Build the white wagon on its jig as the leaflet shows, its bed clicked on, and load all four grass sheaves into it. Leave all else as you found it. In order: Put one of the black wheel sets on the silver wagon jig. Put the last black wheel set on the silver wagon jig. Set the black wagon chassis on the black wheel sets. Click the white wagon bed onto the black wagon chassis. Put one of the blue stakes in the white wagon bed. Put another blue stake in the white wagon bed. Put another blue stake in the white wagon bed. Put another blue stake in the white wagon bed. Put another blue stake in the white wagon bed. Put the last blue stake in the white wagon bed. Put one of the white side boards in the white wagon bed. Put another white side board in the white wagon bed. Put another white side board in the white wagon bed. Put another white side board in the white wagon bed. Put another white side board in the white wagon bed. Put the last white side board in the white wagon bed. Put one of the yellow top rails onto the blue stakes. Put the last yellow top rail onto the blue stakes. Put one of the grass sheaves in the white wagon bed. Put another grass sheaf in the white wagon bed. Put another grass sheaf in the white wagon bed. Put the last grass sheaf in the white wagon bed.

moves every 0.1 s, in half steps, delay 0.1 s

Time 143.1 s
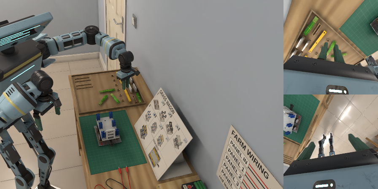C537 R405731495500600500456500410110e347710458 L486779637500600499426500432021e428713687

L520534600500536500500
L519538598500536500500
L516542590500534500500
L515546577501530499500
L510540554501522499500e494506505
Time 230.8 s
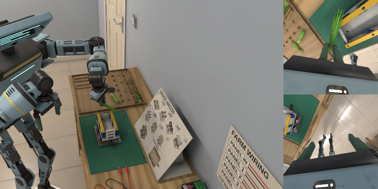C537 R405731495500600500456500410110e347710458 L455776588513597520447523419017e441717653

L508492462504536496500
L508494462503536494500
L510498461502536496500
L511500462503536497500e501492472
L510506463502536496500e499494473
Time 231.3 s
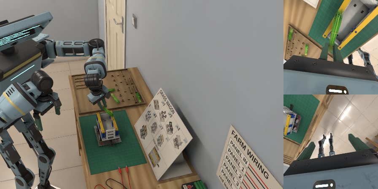C537 R405731495500600500456500410110e347710458 L457774577522596517423528442017e441715644

L507512466502534496500e499500479
L505522476502528496500
L503530486500520497500
L502522493499512499500
L500512497
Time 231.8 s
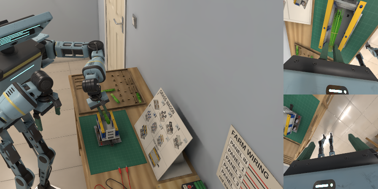C537 R405731495500600500456500410110e347710458 L459778569529595512411531466017e441716639

L500506500500502500500
hold
hold
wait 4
L501504501
L504508502
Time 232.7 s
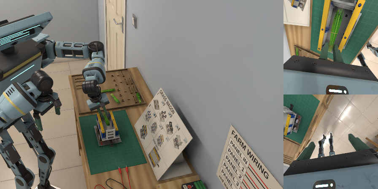C537 R405731495500600500456500410110e347710458 L459780569530595510410531469017e441717639

L507520502
L510530502
L511536503
L511536503
L510530505
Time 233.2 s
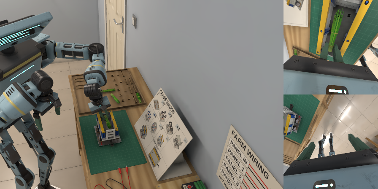C537 R405731495500600500456500410110e347710458 L461787569530595510410531469017e441721639

L506522503
L504514502
L503506500
hold
L500500500500500500510
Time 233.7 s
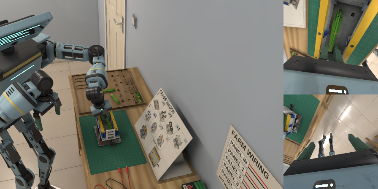C537 R405731495500600500456500410110e347710458 L463792570530595510410531469017e441724639

L500500500500500500504
hold
L497496500
L496492498
L494480497
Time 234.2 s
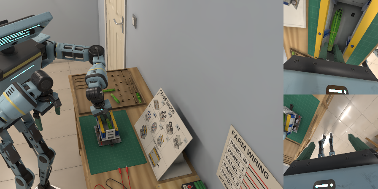C537 R405731495500600500456500410110e347710458 L463792570530595510410531469021e441723639

L492470497
L489460497e501474499
L489456500e500470500
L493452510500498503500
L496450525498496504500
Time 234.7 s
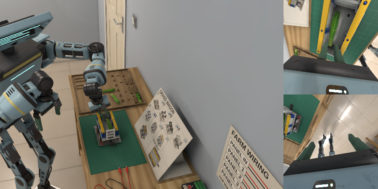C537 R405731495500600500456500410110e347710458 L460783570530595510410532469021e441718640

L499464554498496507500
L503474579497494508511
L505488592497494508500
L504500598497494508500e482498594
L504508598498494510500
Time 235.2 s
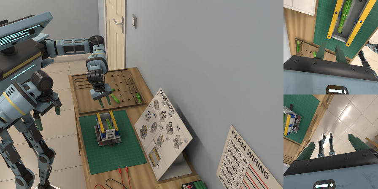C537 R405731495500600500456500410110e347710458 L460774586524597509410525464032e440715657

L504510598497494511500
L503514599495494510500
L503518599495492510500
L503520596497492508500
L504522595497494508500
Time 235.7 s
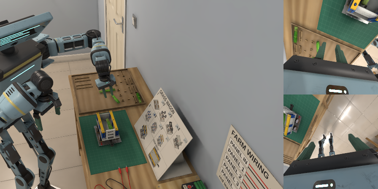C537 R405731495500600500456500410110e347710458 L461778613514599506411515458032e431718683

L504526595495494510500e450504567
L504528595495494510500
L503532593495494510500
L502540589497494508500
L502542575496494507500
